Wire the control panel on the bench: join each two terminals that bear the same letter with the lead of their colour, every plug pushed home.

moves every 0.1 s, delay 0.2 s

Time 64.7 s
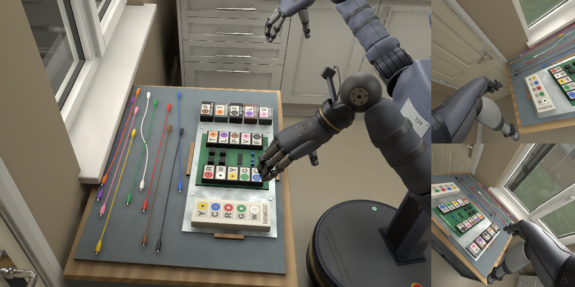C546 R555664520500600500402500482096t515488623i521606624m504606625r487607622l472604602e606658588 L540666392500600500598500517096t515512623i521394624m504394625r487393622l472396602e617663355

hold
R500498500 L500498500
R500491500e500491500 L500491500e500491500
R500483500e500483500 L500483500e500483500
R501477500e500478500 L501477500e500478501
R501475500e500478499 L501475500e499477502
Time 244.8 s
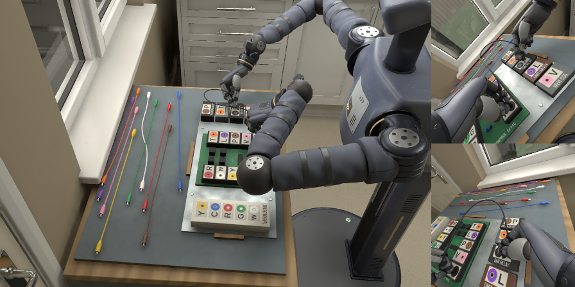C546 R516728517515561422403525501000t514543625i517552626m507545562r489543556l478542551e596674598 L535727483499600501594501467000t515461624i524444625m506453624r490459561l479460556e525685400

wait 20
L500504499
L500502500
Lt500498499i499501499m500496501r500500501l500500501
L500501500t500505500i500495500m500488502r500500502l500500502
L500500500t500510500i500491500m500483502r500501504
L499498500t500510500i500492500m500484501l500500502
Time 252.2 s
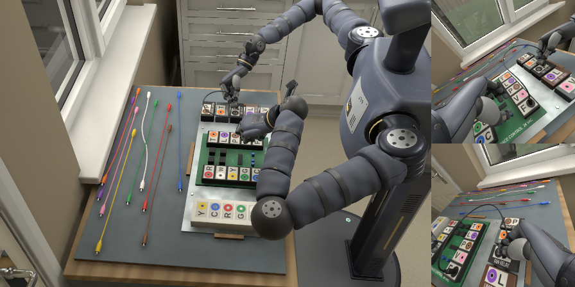C546 R515728517515561422403525501000t514543625i517552626m507545562r489543556l478542551e596675599 L530719468506597525597500475022t515472625i524434625m506434625r490460566l479460559e532688372

Rt501485499i499514500m500499508r500499507
Rt500489500m500499504
Rm500500502r500499503l500500502
hold
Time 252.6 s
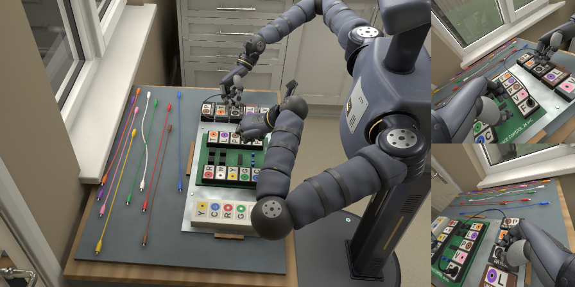C546 R515729517515561422403525501007t515531624i515563625m506543572r490541563l479540557e596675599 L530719468506597525597500475022t515472625i524434625m506434625r490460566l479460559e532688372

hold
hold
hold
R501500500
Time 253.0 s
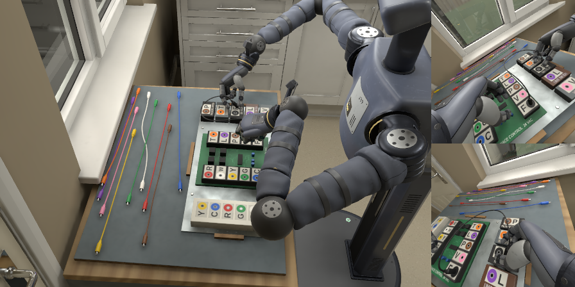C546 R515729517515561422403525501013t515527625i516567626m506543574r490540566l478539559e596675599 L530719468506597525597500475022t515472625i524434625m506434625r490460566l479460559e532688372

R502500500
R503499500
hold
R501499502
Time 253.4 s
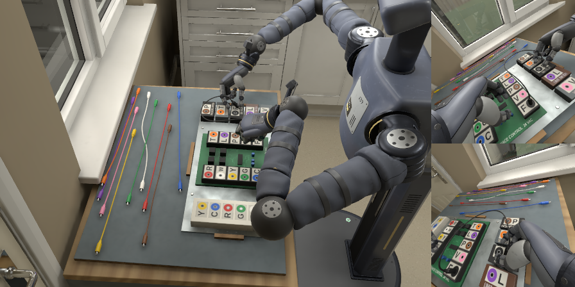C546 R516729517515561423403525501014t515527625i516567626m506543574r490540566l478539559e597675599 L529719468506597525597500475022t515472625i524434625m506434625r490460566l479460559e532688372

R501499505
R501500506
R500500506
R500500506
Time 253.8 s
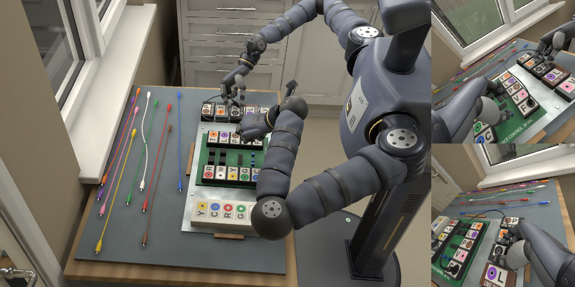C546 R516728518515561422403525501014t515527625i516567626m506543574r490540566l478539559e598674599 L529720468506597525597500475022t515472625i524434625m506434625r490460566l479460559e532688372

R500499505
hold
hold
R500500500
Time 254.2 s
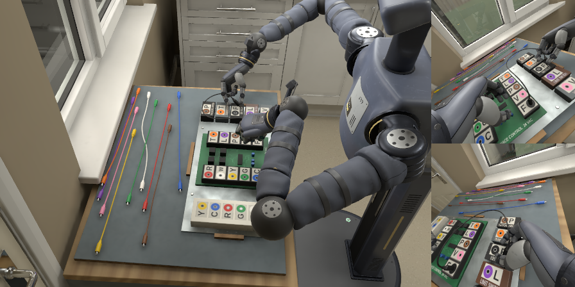C546 R516728520515561422403525501014t515527625i516567626m506543574r490540566l478539559e599674599 L529719468506597525597500475022t515472625i524434625m506434625r490460566l479460559e532688372

hold
hold
hold
R500499500t500506500i500495500
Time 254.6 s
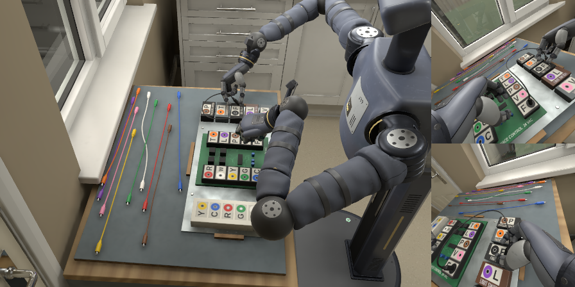C546 R516728521515561422403525501014t515527625i516567626m506543574r490540566l478539559e599674599 L529719468506597525597500475022t515472625i524434625m506434625r490460566l479460559e532688372

R500497500
R500496500t500506500i500494500
R500496500t500505500i500494500
R500496500t500505500i501494500
R500496499t500502499i500497499
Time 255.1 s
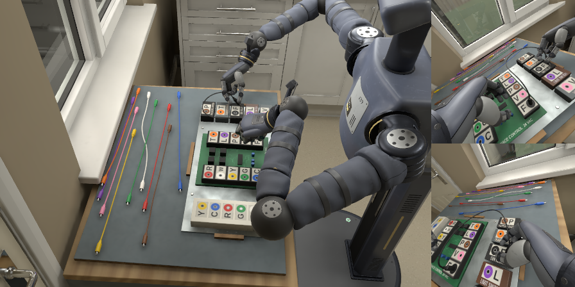C546 R516727521515561422403525501005t515532625i516562626m506543574r490540566l478539559e600674599 L529719468506597525597500475022t515472625i524434625m506434625r490460566l479460559e532688372

R500496499t500506498i501493498m500500498r500500498l501500499
R500496500t500502499i500497499m499500500r501500500l501500500
R499496501502498501500t500505499i501495499m500500498r500500499l500500499
R497496502504496502500m500500497r500500497l500500498
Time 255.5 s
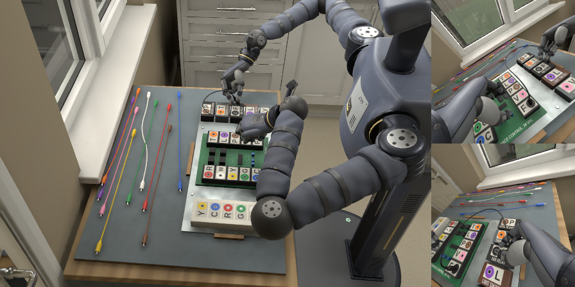C546 R516725520515561423403525501000t515537624i516555625m506544574r490540565l479539559e600674599 L530719468506597525597500475022t515472625i524434625m506434625r490460566l479460559e532688372

R494495502507494504500
R492493503510492507500t500498501i499503501m500500502r500500502l500500502
R491492504512491508500r500500502l500500502e490494499
R491491504513490508500r500500502e488493498
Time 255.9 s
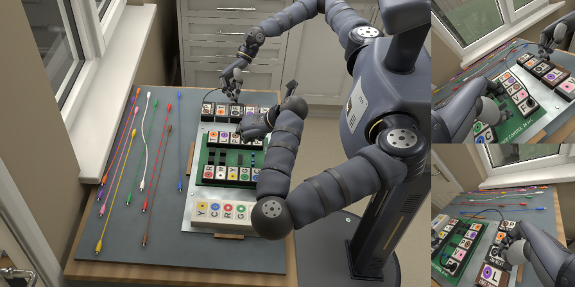C546 R515724521517566427402521497000t515540623i517552625m506544571r490540563l479539557e598673599 L530719468506597525597500475022t515472625i524434625m506434625r490460566l479460559e532688372

R490492504513489508500i500501500m500500501r500500501l500500501e488494497
R490493504513489508500m500500501
R489496506513490508500r500500501
R488499506513490508500
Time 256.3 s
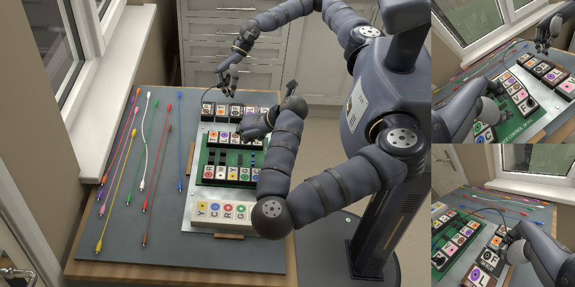C546 R511721524518581444402511485000t515538624i516555625m506543574r490540565l478539559e594671598 L530719468506597525597500475022t515472625i524434625m506434625r490460566l479460559e532687372

R486500507513490508500
R486502507513490508500
R486503507513490508500
R486503508513490508500
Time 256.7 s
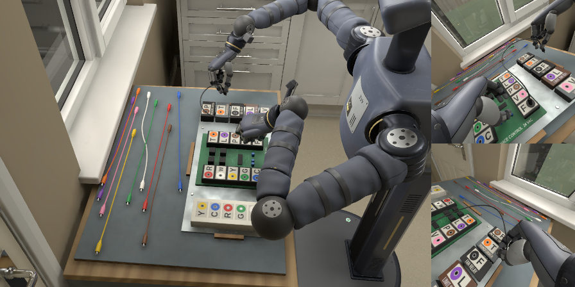C546 R506720527515592464404504471000t515538624i516555625m506543574r490540566l478539560e588670596 L530719468506597525597500475022t515472625i524434625m506434625r490460566l479460559e532687372

R486503508513490508500
R487504507513490508500
R488506505512490508500
R490509505511491507500
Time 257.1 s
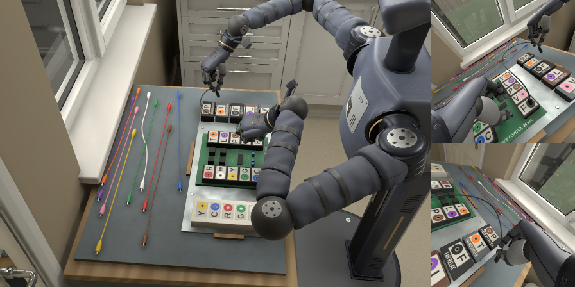C546 R499722532507598484410500457000t515538624i516556625m506543574r490540566l478539560e583669595 L530719468506597525597500475022t515472625i524434625m506434625r490460566l479460559e532687372

R492512503510492506500e492497496
R492514502509493506500e493499497
R493514502508493506500
R494514501508494505500
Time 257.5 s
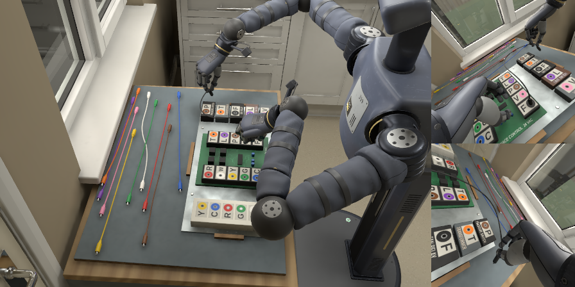C546 R494726534498600501417499445000t515538624i516556625m506543574r490540566l478539560e580669593 L530720468506597525597500475022t515472625i524434625m506434625r490460566l479460559e532688372

R496510501506495503500
R497507501504497502500
hold
hold
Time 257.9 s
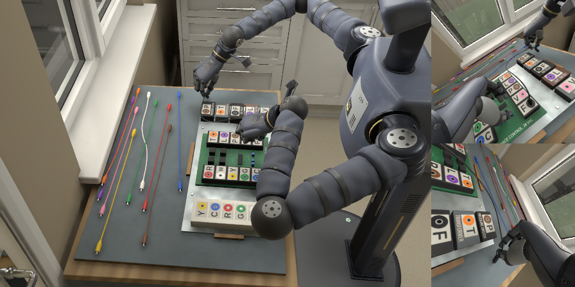C546 R491731535490599512422500437000t515538624i516556625m506543574r490540566l478539560e577670592 L529719468506597525597500475022t515472625i524434625m506434625r490460566l479460559e532688372

hold
hold
hold
hold
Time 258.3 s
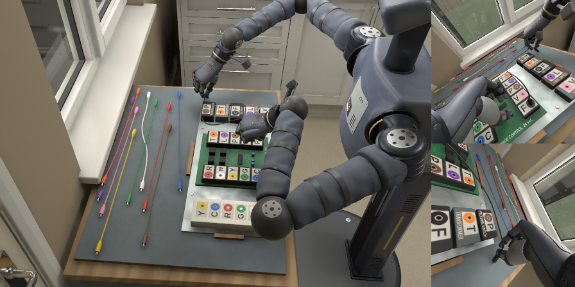C546 R490732536489598514423500436000t515538624i516556625m506543574r490540566l478539560e577670592 L530719468506597525597500475022t515472625i524434625m506434625r490460566l479460559e532688372

hold
R499498500
R497496500
R493495501500504500500
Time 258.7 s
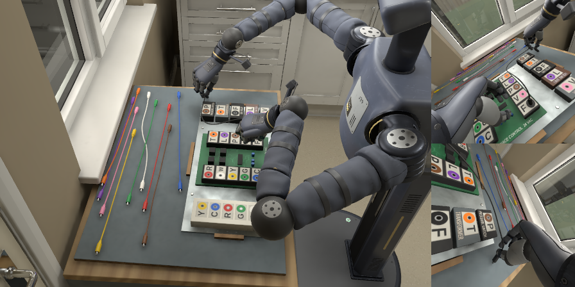C546 R490732536489598514423500436000t515538624i516556625m506543574r490540566l478539560e577670592 L530719468506597525597500475022t515472625i524434625m506434625r490460566l479460559e532688372

R490495502500508500500
R488497502500512501500
R487499503500516501500
R487500504500518500500
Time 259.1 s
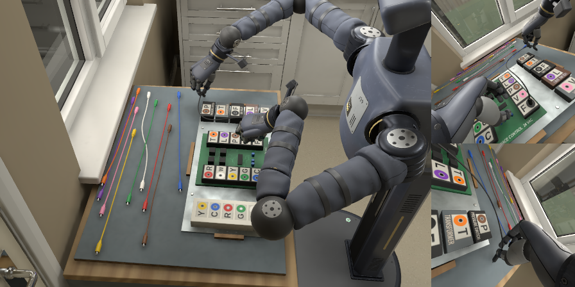C546 R487730536490598514418500443000t515538624i516556625m506543574r490540566l478539560e575669591 L529719468506597525597500475022t515472625i524434625m506434625r490460566l479460559e532688372

R487501504500517500500
R489503503500514500500
R492505502500512500500e489498493
R496508500501508500500
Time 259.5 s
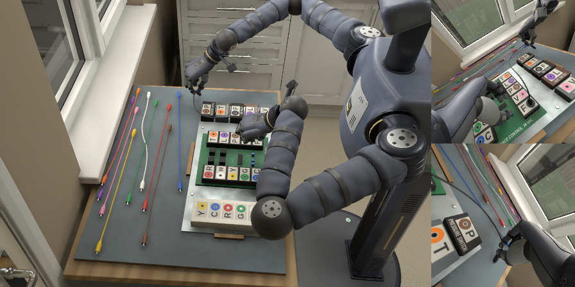C546 R482731538494598516406500465000t515538624i516556625m506543574r490540566l478539560e570670588 L529719468506597525597500475022t515472625i524434625m506434625r490460566l479460559e532688372

R498509498503506501500
R500511496505508501500
R500510494506510501500
R500510493506512500500
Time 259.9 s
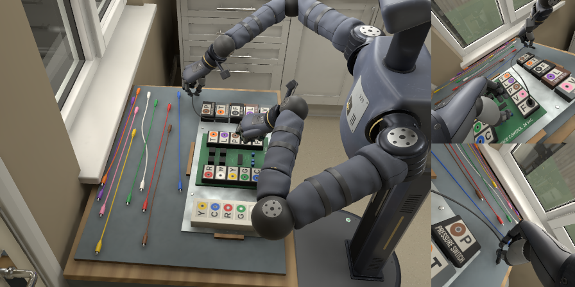C546 R480734538496598519403500477000t515538624i516556625m506543574r490540566l478539560e567670586 L530720468506597525597500475022t515472625i524434625m506434625r490460566l479460559e532687372

R500509493506512501500
R500507494505509501500
R500504495504506501500t500495500i499505500
Rt500492500i499508500
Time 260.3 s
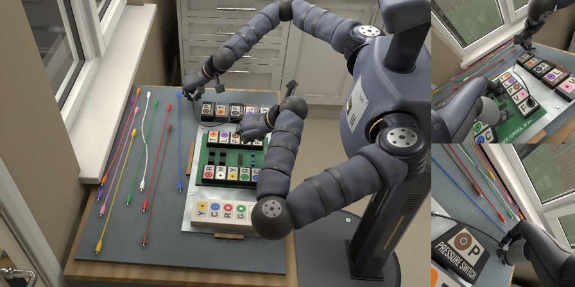C546 R480738535498596528400500494000t515538624i516556625m506543574r490540566l478539560e560672581 L529720468506597525597500475022t515472625i524434625m506434625r490460566l479460559e532687372

R500501500501501500500
R500500500
hold
hold
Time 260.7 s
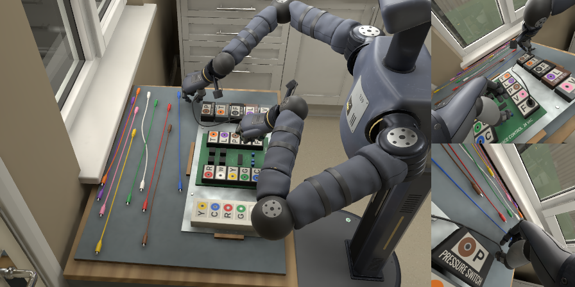C546 R480739535499595531400500499007t515531624i515562625m506544574r490540566l478539560e558673579 L530719468506597525597500475022t515472625i524434625m506434625r490460566l479460559e532687372

hold
hold
hold
R500498501
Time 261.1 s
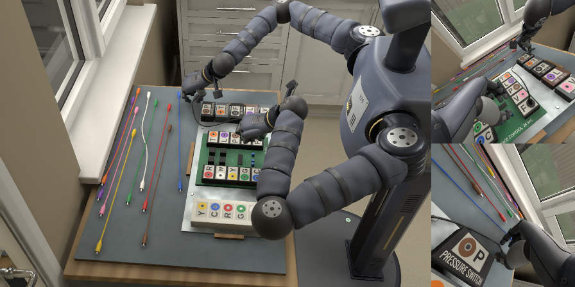C546 R480739535499595531400500499008t515530624i515563625m506544574r490540566l478539560e557673579 L530719468506597525597500475022t515472625i524434625m506434625r490460566l479460559e532687372

R500495501
R501490501500501500500
R501485501
R501482504501503500500
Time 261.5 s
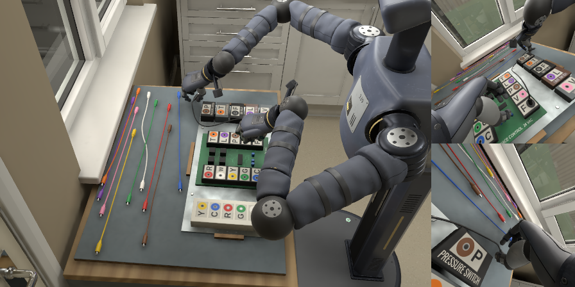C546 R480738535499595531400500499008t515530624i515563625m506544574r490540566l478539560e558672579 L529720468506597525597500475022t515472625i524434625m506434625r490460566l479460559e532687372

R501481506503505499500e499489499
R501480507504506499500e498488498
R501481508504506500500e498488497
R501485507503505500500
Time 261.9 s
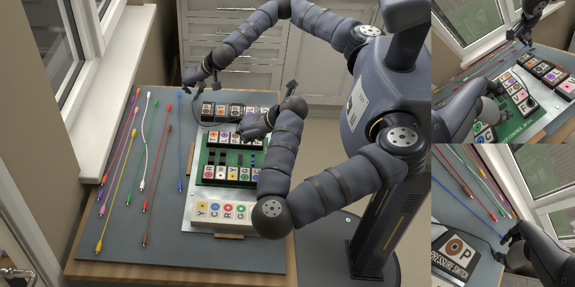C546 R480730537502594534400500504008t515530624i515563625m506544574r490540566l478539560e558669579 L530719468506597525597500475022t515472625i524434625m506434625r490460566l479460559e532687372

R500490504502504500500
R500495502
hold
hold
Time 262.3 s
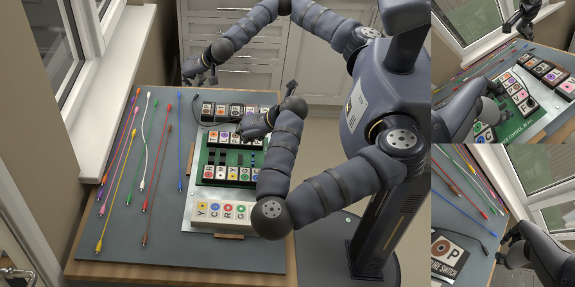C546 R481724540504593537401500511008t515530624i515563625m506544574r490540566l478539560e558665578 L529719468506597525597500475022t515472625i524434625m506434625r490460566l479460559e532688372

R500500500
hold
hold
R500502499503501499500
R500505499507503498500
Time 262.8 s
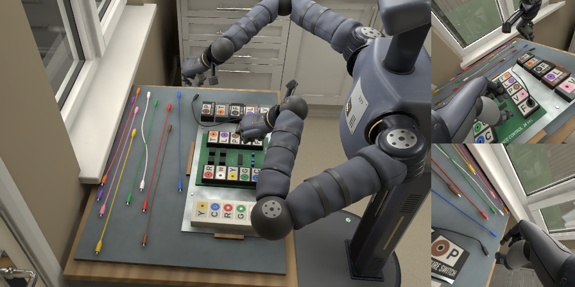C546 R481724540504593537401500511008t515530624i515563625m506544574r490540566l478539560e558665578 L529719468506597525597500475022t515472625i524434625m506434625r490460566l479460559e532688372

R499509499511505497500
R499511499515506496500
R499512499516507496500
R499512500516507496500
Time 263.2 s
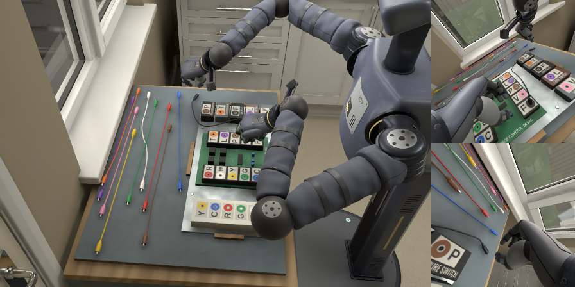C546 R481726540508589546401501515008t515530624i515563625m506544574r490540566l478539560e553665574 L530719468506597525597500475022t515472625i524434625m506434625r490460566l479460559e532688372

R499512500516507496500
R499512499516507496500
R499512500516507496500
R499512500516507496500
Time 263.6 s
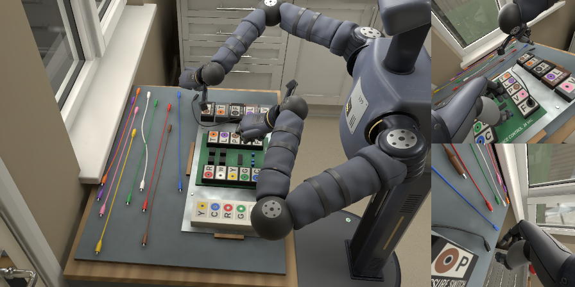C546 R481731541519575564404502526008t515530624i515563625m506544574r490540566l478539560e544668563 L530719468506597525597500475022t515472625i524434625m506434625r490460566l479460559e532688372

R499513500513506497500e486510471
R500513499510504498500
R500512500506502499500
R499511501
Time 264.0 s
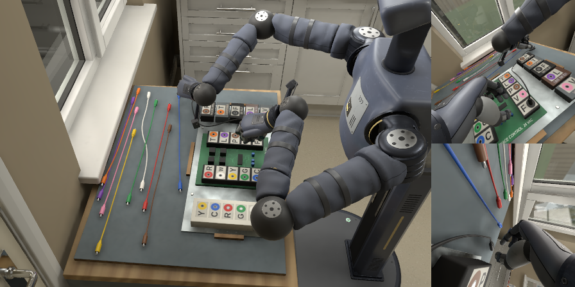C546 R481736541530557576407501536008t515530624i515563625m506544574r490540566l478539560e537672550 L529719468506597525597500475022t515472625i524434625m506434625r490460566l479460559e532688372

R496506502
R494503503
R495503502
R497504501
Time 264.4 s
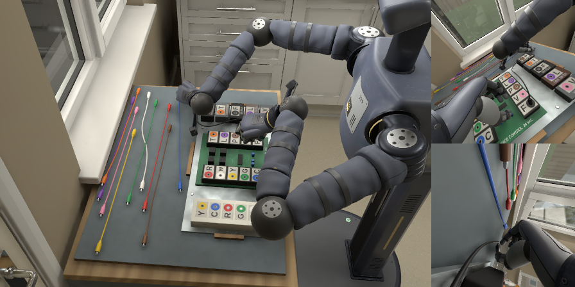C546 R480740541532553579408500538008t515530624i515563625m506544574r490540566l478539560e536676546 L529720468506597525597500475022t515472625i524434625m506434625r490460566l479460559e532688372

R499506500
R500509500
R500511500
R500512501t501504500i500497500
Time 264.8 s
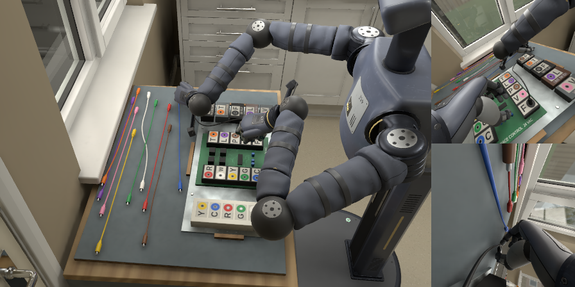C546 R478741542532553579408499538009t514529624i515563625m506544574r490540566l478539560e536677545 L530719468506597525597500475022t515472625i524434625m506434625r490460566l479460559e532687372

R500513501t501505500i500496500
Ri501496500
Rt502506500i501495500
Rt502505500i501494500
